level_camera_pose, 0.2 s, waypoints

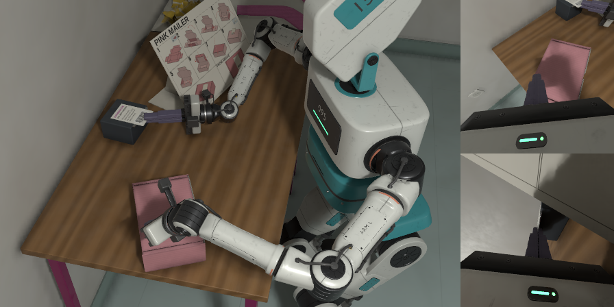R -261 1172 1350, -99 -1 -12, -1 100 0, 0. L -197 1105 865, -45 74 50, 74 -1 68, 0. Base. Camera 1247, 0 70 71, 100 0 0
R435793587401499488499600500000 L451776466455574550574499568000 B500500500

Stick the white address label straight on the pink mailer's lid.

R435792587401499488498600501000
